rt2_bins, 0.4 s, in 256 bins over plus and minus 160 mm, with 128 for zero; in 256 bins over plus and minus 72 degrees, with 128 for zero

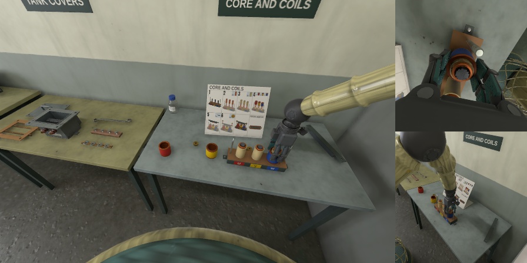R 636 -253 87, -1 0 -100, -100 1 1, 55. Base. Camera 132 14 641, 72 13 -68, 18 -98 0

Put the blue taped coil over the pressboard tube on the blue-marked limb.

0 128 128 127 128 128 128 75 128 128 128
